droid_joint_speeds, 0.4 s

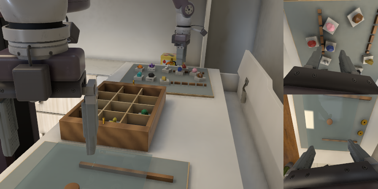R joints 46 46 17 96 0 21 28, 341 -480 172, 0 0 -100, 96 27 0, 94. L joints 31 55 47 45 0 33 140, 450 421 73, 0 0 -100, -15 -99 0, 51. Torso joints 820. Base. Camera 519 -747 361, -19 91 -37, 98 22 2

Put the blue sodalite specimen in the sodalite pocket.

[0.00, 0.00, 0.00, 0.00, 0.00, 0.00, 0.00, 0.00, 0.00, 0.17, -0.05, -0.10, 0.00, -0.02, 0.00, 0.46, 0.000, 0.000, 0.000, 0.000]
